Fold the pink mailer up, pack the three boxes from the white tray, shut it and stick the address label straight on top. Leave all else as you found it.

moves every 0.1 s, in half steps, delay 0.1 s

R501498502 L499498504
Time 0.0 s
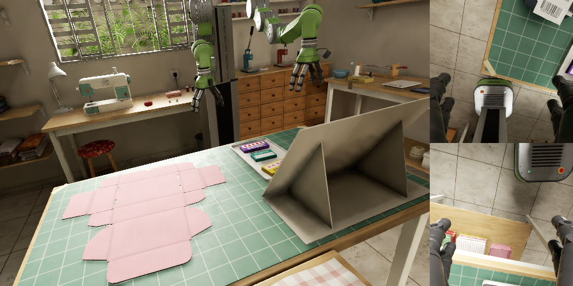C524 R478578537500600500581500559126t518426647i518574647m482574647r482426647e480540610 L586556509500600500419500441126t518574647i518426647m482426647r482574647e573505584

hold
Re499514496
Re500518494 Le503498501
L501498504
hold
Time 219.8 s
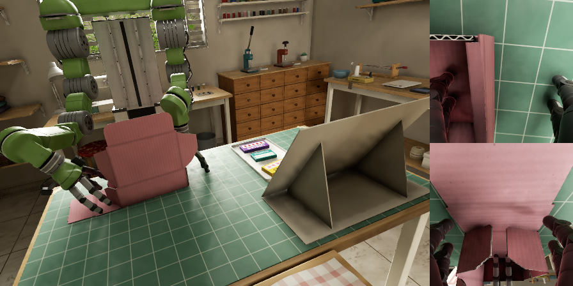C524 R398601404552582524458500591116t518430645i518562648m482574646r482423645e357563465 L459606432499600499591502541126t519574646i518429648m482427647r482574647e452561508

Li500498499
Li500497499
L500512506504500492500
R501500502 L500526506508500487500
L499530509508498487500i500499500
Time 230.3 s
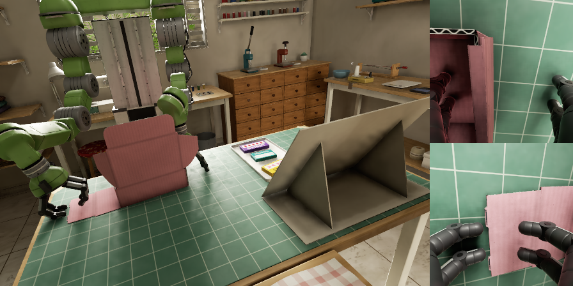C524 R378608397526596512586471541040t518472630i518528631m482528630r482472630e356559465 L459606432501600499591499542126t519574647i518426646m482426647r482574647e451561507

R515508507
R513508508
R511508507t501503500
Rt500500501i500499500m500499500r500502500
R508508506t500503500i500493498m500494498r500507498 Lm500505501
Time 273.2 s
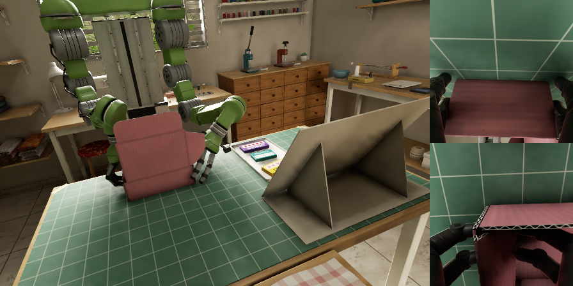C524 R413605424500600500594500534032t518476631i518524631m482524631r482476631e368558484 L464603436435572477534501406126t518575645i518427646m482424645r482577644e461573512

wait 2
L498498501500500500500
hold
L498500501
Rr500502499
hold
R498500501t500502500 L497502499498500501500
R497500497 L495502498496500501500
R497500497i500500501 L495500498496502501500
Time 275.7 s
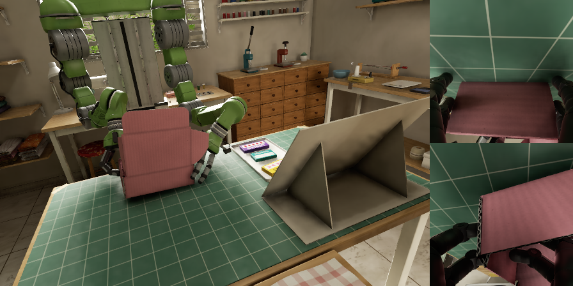C524 R412594416510585448598501521018t518479631i518513627m482517629r482487627e355567501 L464603435434571475535500406126t518573646i518428647m482427646r482579644e461575512

R494496502478552499500t500504498i500503501m500498499r500497501 Li500501500r500488504
R492498501478552499500t500505498i500502500m500497499r500498500 Lr500488504
R494498500484540497500t500506497m500496499r500497500 Lm500505502r500489504
R496498499493522498500t500508496i500499500m500492498r500499500 Lr500489504
Rt500515492i500492496m500484494r500507497 Lm500507503r500490504
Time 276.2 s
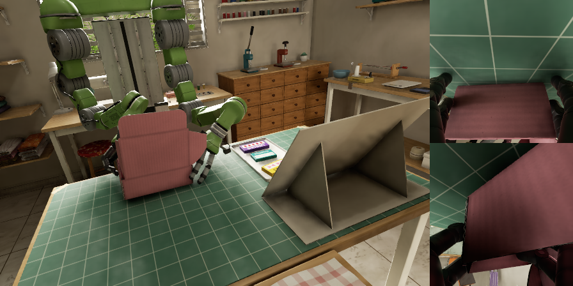C524 R410593415485571431598500478030t518472634i518518630m482526631r482482629e358568500 L464603435434571476534500406126t518572647i518428646m482425645r482573646e461574511

Rt500520488i500485491m500476488r500515492
Rt500523486i500483489m500472484r500518489 Lm500508503
Ri500488493m500473485r500512493
Rt501521489i500495500m500476489r500506498
Rt502518491i500502504m500481493r500502500 Lm500508502r500492502
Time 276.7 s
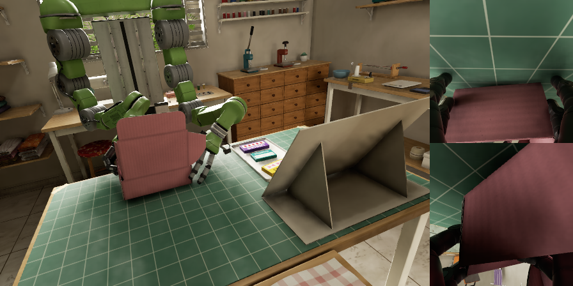C524 R410593415483570431597501477019t517473633i518508623m482523629r482490625e358568499 L464603435434571476533500406126t518572647i518428646m482426646r482572647e461574511

Rt502516492i500505506m500485496r500501500
R500502500t501516490i500506505m500486495r500500499 Lm500508502r500492502
R500504500i500504504
R500506500i500501502m500487496 Lm500508503r500492503
R503508501i500499500m500488496
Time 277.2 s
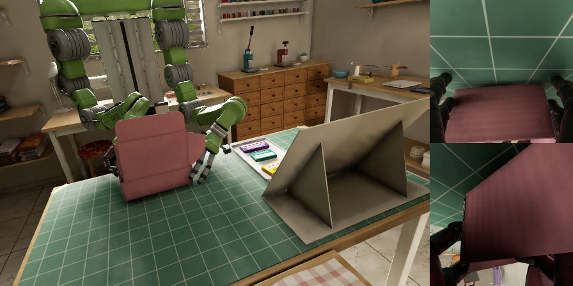C524 R410593415483570431597501478025t519473634i518513628m482522629r482489627e358568500 L464603435433571477533500406126t518572647i518428646m482427646r482572646e461574511

R503510501m500488497
R503510501i500499501 Lt501500500
R505510502
R505510502501508497500 Lm500509504
R508510504
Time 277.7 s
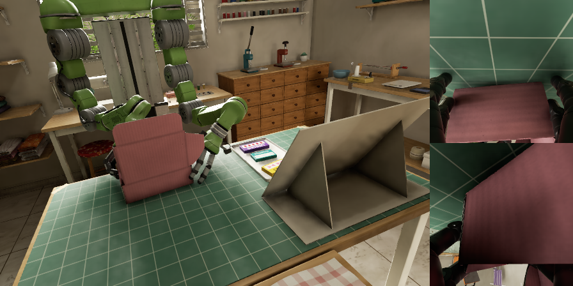C524 R410596415483570431597501477024t520473634i518513628m482521629r482488627e358569500 L464603435433571477533500406126t518572647i518428646m482426646r482572647e462574511

R508510504t499515491i500501502m500490498 Lm500510504
R506510504
R506510504 Lm500511503r500493502
Rm500493499r500503499
hold
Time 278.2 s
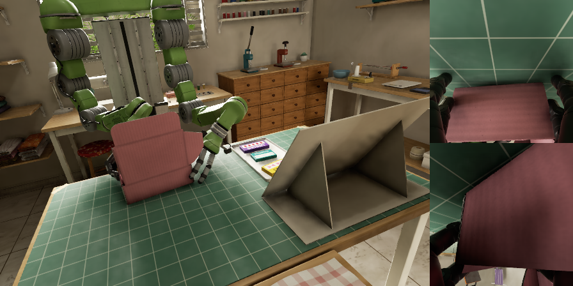C524 R411598415483570430597500476026t519471634i518514629m482520628r482486627e358569500 L464603435434571477532499405126t519572647i518428646m482426646r482572647e462574511

Re511496494 Lm500511504e495512504
hold
Lm500512504
hold
R503504503t500509496m500497500r500502499 L504498505t500506498i500495499m500506503r500500501
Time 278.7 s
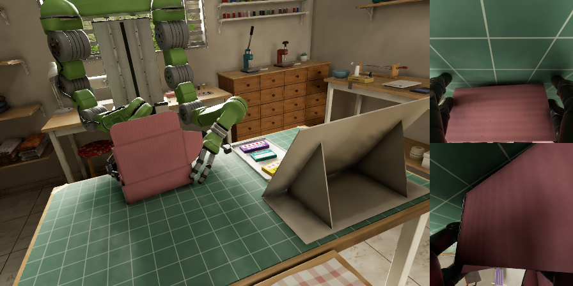C524 R411598415483570430597500476026t519471634i518514630m482519627r482486627e358569500 L464603435434571477532499405126t519572647i518428646m482426646r482572647e462575510

R500502500t500501500m500499500r500501500 L520496514t500510495i500488495m500500499r500506497
R497500499t500499501i500501500m500501500r500499500 L533492520i500490495m500497498r500507496
Rt500498502i500501500r500498500 L535486519500496500500m500492496r500507496
R496500501t500498504i500502500m500503500r500497500 L532482518502496499500i500499499m500491496
Rt500499504i500503500m500503500r500497500 L532480518m500493497
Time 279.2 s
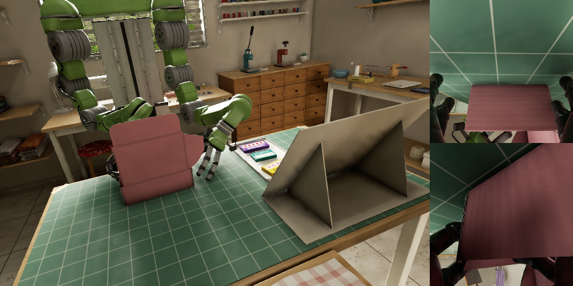C524 R411598415482570431597500475030t519470635i518516630m482520627r482485628e359569499 L470602438434571476534500406126t519582642i518417642m482425645r482579643e463575511

Rt500494507i500511500m500510503r500488501 L530480519501498497500m500495498
Rt500493505i500518500m500510504r500481503 L525476521509486495500
Rt499495501i500520502r500486504 L518470519523468487500
Rt499499497i500517502m500505502 L509468518531456485500
Rt500502494i500511501e500502500 L497470514533452484500e473482520
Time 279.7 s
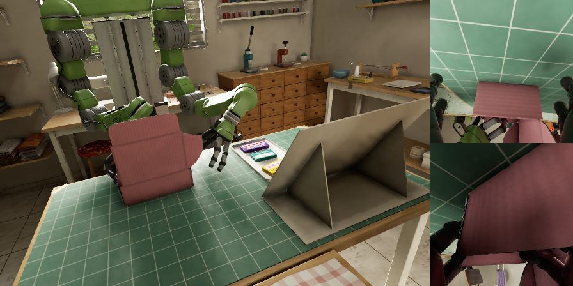C524 R411598415481571432597500474054t519462642i518532630m482530631r482468631e359569499 L478596443440576474546506411126t519582642i518417642m482418642r482582642e463566513

Rt500503494i500505501 L491474512534452483500
Rt500503494i500501501 L491476510534452483500
Rt500503495i500498501 L487478507533452484500
Rt500503496i500495501 L487478505533452484500
Rt500502497i500493500 L484480504531452485500
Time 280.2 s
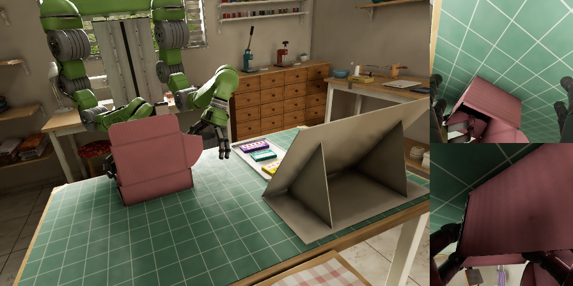C524 R411598415481571432597500474061t518465634i518542632m482533632r482467632e359569499 L477590446464591478581519445126t519582642i518418642m482418642r482582642e457562517

Ri500492500 L478480499529450485500
Ri500492499 L469484492524448485500
Ri500492499 L462488482521446486500
Rt500502500i500493499 L455492476519444487500
L451494471516444486500
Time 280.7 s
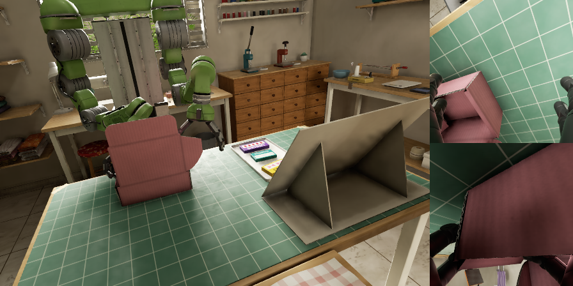C524 R411598415482571432597500474054t518466631i518536633m482533632r482467632e359569499 L472586445483598489598515488126t519582642i518418642m482418642r482582642e454555516

Ri500496499 L449496470514444486500
L449496470512444487500
L462494477509458490500
L482496492502480495500
Ri500499500 Le499480504
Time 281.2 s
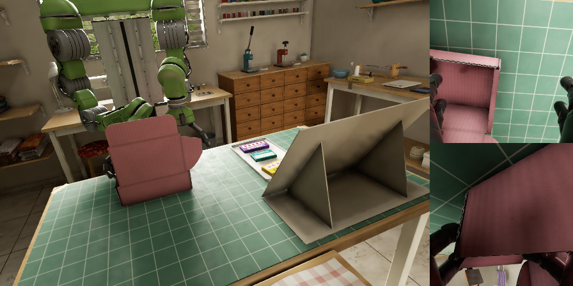C524 R410598415482571432597500474048t518467632i518532632m482533632r482467632e359569499 L460585437500600500591500542126t519582642i518418642m482418642r482582642e451550508

Le500482506
hold
Rt500501500
Ri500500501
Li500501500m500501500
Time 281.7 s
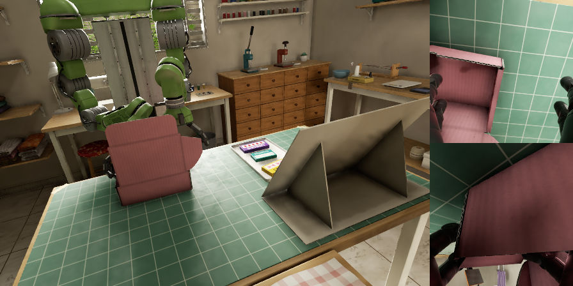C524 R411598415482571432597500474048t518467632i518532632m482533632r482467632e359569499 L459585437501600499590500544126t519582642i518418642m482418642r482582642e451550508

Rt500501500 Lt500497502i500503502m500503502r500498502
Lt500494504i500506503m500506503r500495503
Ri500501500 Lt500493504i500507504m500507504r500493504
Rt500501500 Li500506503m500506503r500494503
Ri500501499 Lt499497502r500496502
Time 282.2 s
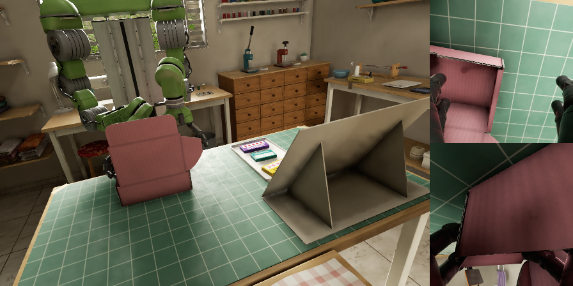C524 R410598415482571432597500474048t518467632i518532632m482533632r482467632e359569499 L459585437501600499590500544126t519577645i518422645m482422645r482578645e451550508

hold
hold
hold
Rt499500500 L501502497502502499500
Rt499500500 L515516471502516495500e503494471
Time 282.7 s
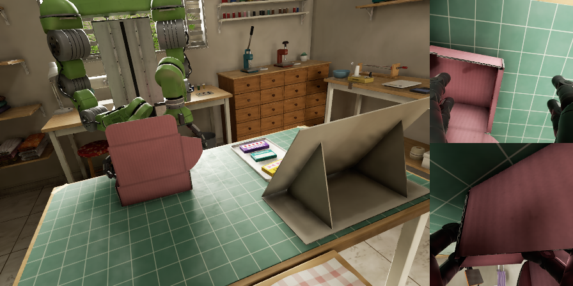C524 R410598415482571432597500474050t518468632i518533632m482533632r482467632e359569499 L459585437501600499590500544126t518574647i518426646m482426646r482574646e451550508

Rt500499500 L529534449503528490500e505494454
Ri500499501e500498500 L524558455504524492500e504512464
Re500496500 L514574474501514496500e502534487
L506574492
L500566500
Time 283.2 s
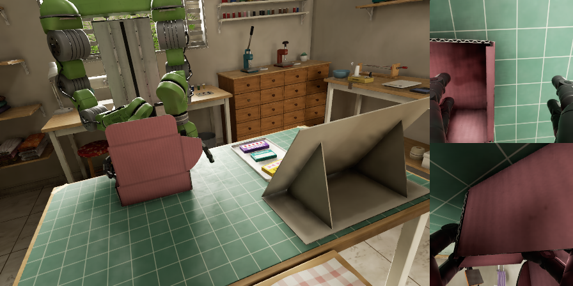C524 R411598415481571432597500474050t518467632i518533632m482533632r482467632e359569499 L464597428506600503596494529126t518574647i518426646m482426646r482574646e452552501

L497552503
L499538503
Rt500501500 L499532504
L498530505m500502501
Li500504502
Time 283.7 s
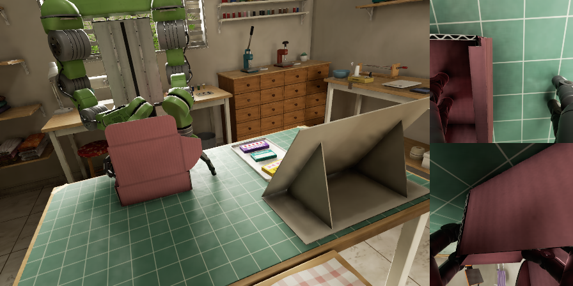C524 R411598416482570431597500474051t518466633i518533633m482533632r482467632e359568499 L465606427502600499596498528126t518574647i518423645m482424645r482574646e453558502

Lm500504502
R499500496t500502499 Li500505503
R495492493500502500500i500499499 Lm500504502
R493482487500506500500 Li500506503m500505502
R492476484500508500500 Li500506503
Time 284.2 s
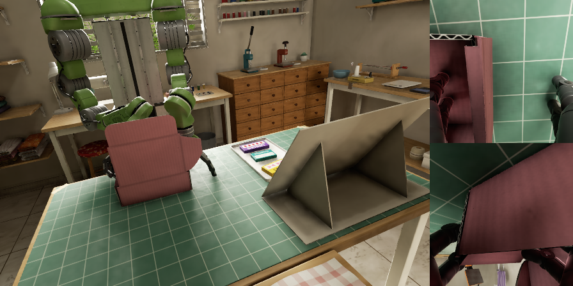C524 R410597415481571432596500474050t518467632i518533632m482533632r482467632e359568499 L465606427501600499596500528126t518574647i518424646m482424646r482574646e453558502

R493478486500508500500 Lm500505502
R493482487t500499500 Li500506503
R494486489500504500500i500500501 Li500507503m500505502
hold
hold
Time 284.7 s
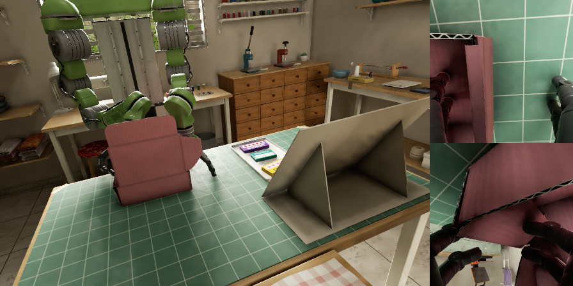C524 R409592412478570433595500468049t518467632i518532632m482533632r482467632e362567497 L465606427500600499596500528126t518574647i518424646m482425646r482574646e453558502

Ri500501500 Li500507503m500506503
R499502496 Li500508503
Rt500503499i500498499m500497499r500503499
Rt500505499i500495499m500495499r500505499
R497502497 Li500508503
Rt500499500m500496499r500503499
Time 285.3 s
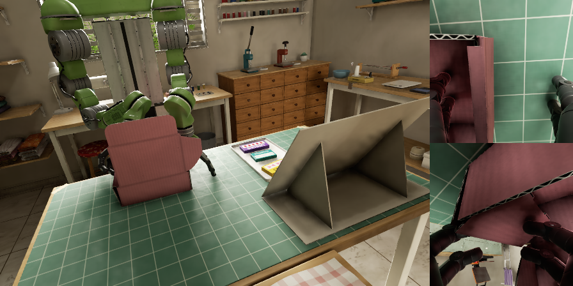C524 R409591412477570433595500468047t518469631i518532631m482531631r482469632e362567497 L464606427500600499596500528126t518574647i518425646m482426647r482574646e453558502

Ri500496499m500495499r500506499
Ri500494500m500495500 Li500508503m500506502
Rm500495500r500505500 Lm500506501
Rm500495500r500505500 Li500509503
Ri500494499m500495500r500505500
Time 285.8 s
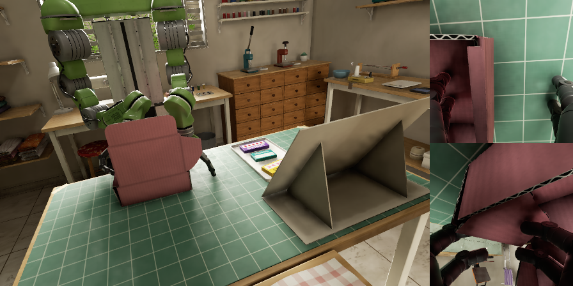C524 R409591412478570433595500468045t518468631i518530631m482524631r482476631e362567497 L464606427500600499596500528126t518574647i518425646m482426647r482574646e453558502

Rm500495500r500505500
Ri500494499m500495500r500505500
Rm500495500r500505500
Rm500495500r500505500 Li500510504m500506503
Ri500494499m500495500r500505500
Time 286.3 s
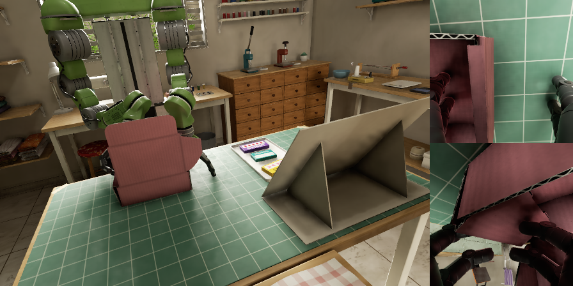C524 R409591412478571433595499468044t518468631i518528631m482517631r482483631e362567497 L464606427500600499596500528126t518574647i518425646m482426646r482574646e453558502

Rm500495500r500505500
Rt500499501m500495500r500505500
Ri500499500m500495500r500505500
Rm500495500r500505500 Li500511504
Rm500495500r500505500
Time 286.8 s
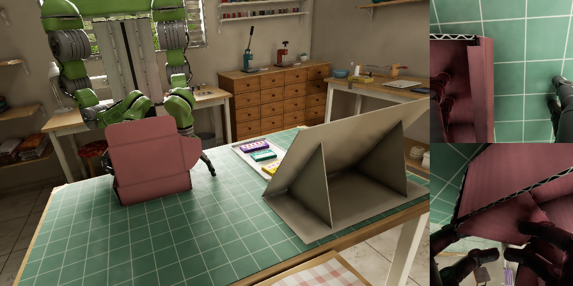C524 R409591412478570433595499468044t518467632i518527631m482509631r482490631e362567497 L464606427500600499596500528126t518574647i518425646m482426647r482574646e453558502

Rt500501500i500497499m500499499r500501499
Rt500504499i500493498m500496497r500504497 Li500511504
Rt500507497i500489496m500493494r500508494
Rt500507498i500488496m500492495
Rt500505498i500491497 Li500512504
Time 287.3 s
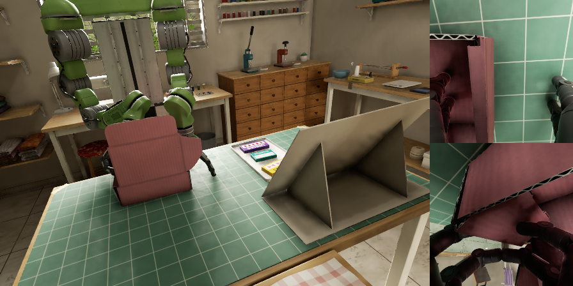C524 R409591412478570433595499468039t518470631i518525629m482506629r482494629e362567497 L464606427500600499596500528126t518574647i518425646m482426647r482574646e453558502

Ri500494499
hold
R497504497
R495504498 Lm500505502
hold
R494506496
Lm500505502
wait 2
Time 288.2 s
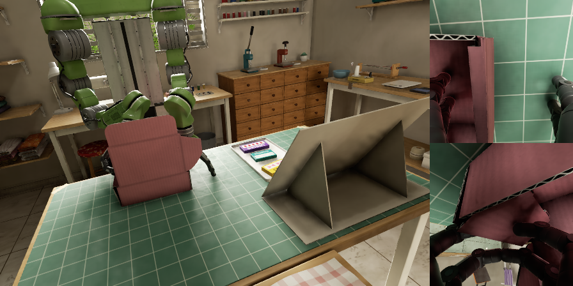C524 R408591412478571433595499468032t518472631i518521627m482506629r482494629e362567497 L464606427500600499596500528126t518574647i518425646m482426647r482574646e453558502

hold
Lm500505502
Li500513504
R495508498 Li500513505
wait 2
R498504501t500502499i500496500m500495497r500505497
R500502506t500501500i500500502m500506500r500494500 L499528504
R501502508t501500500i500505502m500518501r500483501
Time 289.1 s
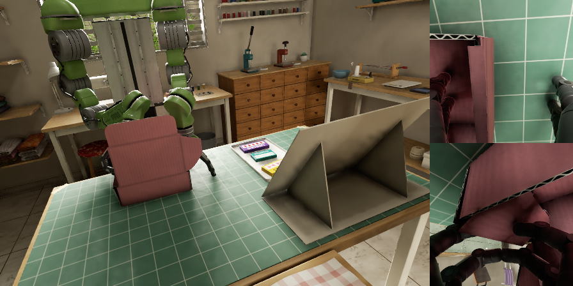C524 R408591412478571433595499468032t518472631i518520628m482506629r482494629e362567497 L464606427500600499596500528126t518574647i518425647m482426647r482574646e453558502

R505500507t500499500i500508502m500521501r500479501
R506498504i500508502m500517501 Li500513504
R508496504i500506502 Lm500504502
R505492502t500496503i500501501m500499500r500502500
R504488499t500499502i500494498m500492498r500508498 Li500513504
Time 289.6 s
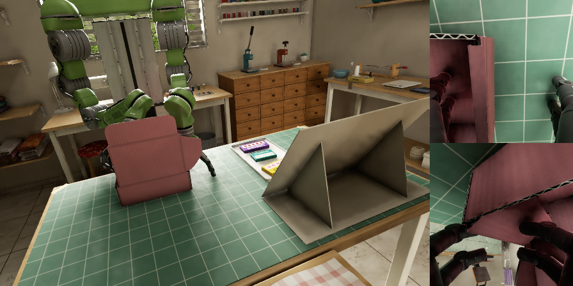C524 R409591415477570433595500468042t518471631i518529631m482527630r482473630e362567497 L464606427500600499596501528126t518574647i518426647m482426647r482574646e453558502

R503488497t500504500i500487496m500486496r500513496
R503492497t500509497i500485494m500485494r500514494 Lm500504501
R501496497t500503498i500505502m500508502r500492502 Li500514504
Rt500502497
Rt500501497
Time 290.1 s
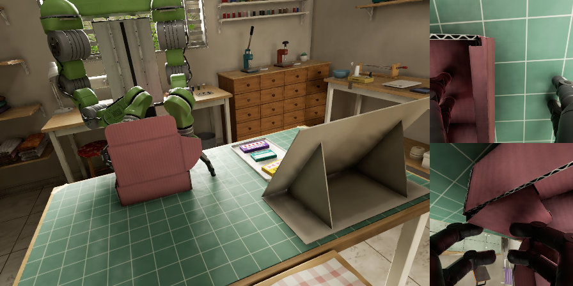C524 R410588415477570433595500468033t518472632i518520628m482518628r482482628e362566497 L464606427500600499596500528126t518574647i518426646m482427647r482574646e453558502

Li500513505
R502500499
R506500500
R508500499t501503499 Li500514505
R509500501 Lm500503502
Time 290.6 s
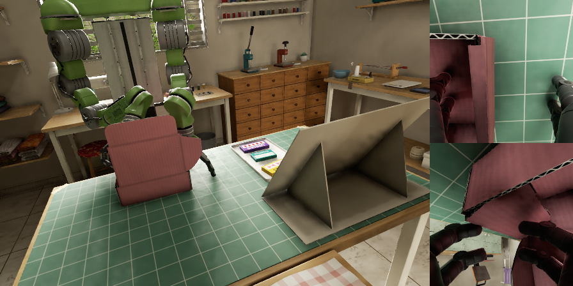C524 R410588415477570433595500468041t518470630i518528631m482528630r482473630e363566497 L464606427500600499596500528126t518574647i518426646m482426647r482574646e453558502

R509502501
R511504500
R511504502t500505498 Lm500503501
R511508502t500507498
R511510502
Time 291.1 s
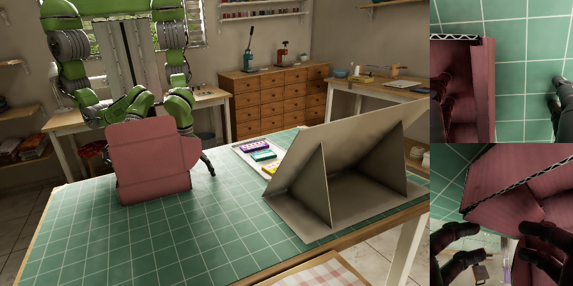C524 R411587415477570432595500469044t519468632i518528631m482528630r482473630e364566496 L464606427500600499596500528126t518574647i518427647m482427647r482574646e453558502

R510512503t500509497 Lm500502500
R510512503t499511496 Lm500501500
R510512503 Li500512504
Rt500512496
Rt500513496
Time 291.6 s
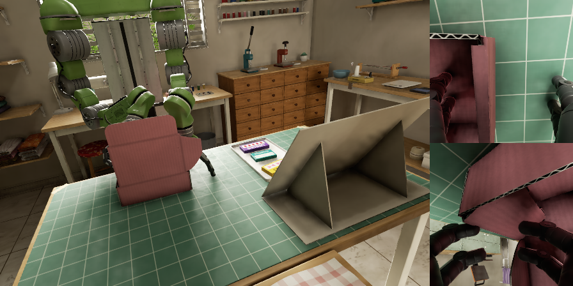C524 R412588415477570432595501469044t518468631i518528631m482528630r482473630e364566496 L464606427500600499596500528126t518574647i518427647m482427647r482574646e453558502

Lm500500501
Rt500514496
Rt501514495 Li500511504
Rt501515495
hold
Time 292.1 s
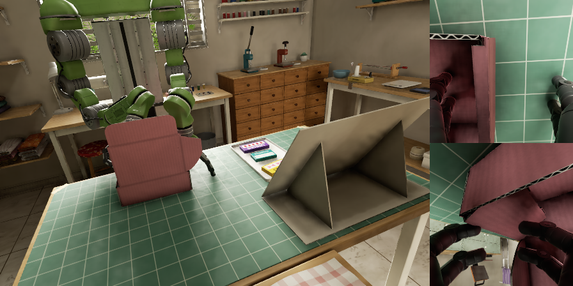C524 R412588415477570432595501469042t518469631i518528631m482528630r482473630e364566496 L464606427500600499596500528126t518574647i518427647m482427647r482574646e453558502

Rt501515494 Lm500500499
Rt501515494 Lm500499499
Rt500516494
Rt500516493 Li500510503
hold
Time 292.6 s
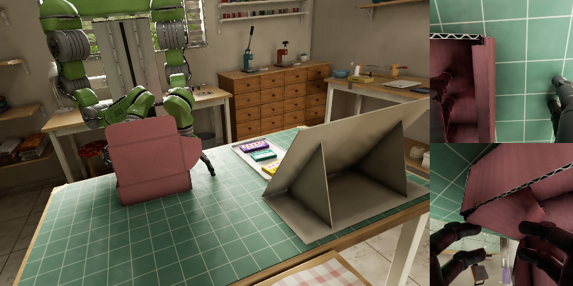C524 R411588415477570432595501469041t519470631i518528631m482528630r482473630e364566496 L464606427500600499596500528126t518574647i518427647m482427647r482574646e453558502

Rt500516493
hold
Rt500517493
Lm500499500
R513514502t500517493 Li500509504
R516516503 Lm500498500
R518518502
R518520502t500517493
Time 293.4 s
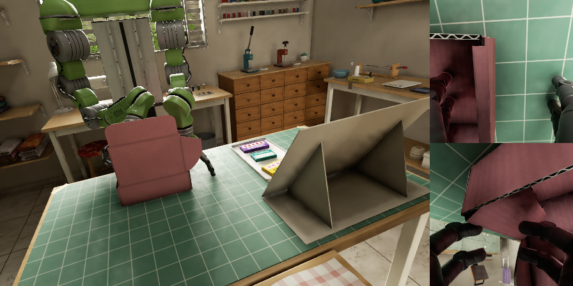C524 R411588415477570432595501469041t519471631i518528631m482528630r482473630e364566496 L464605427500600499596500528126t518574647i518427647m482426647r482574646e453558502

R520522503 Lm500499499
Rt500518493
Li500508503
hold
hold
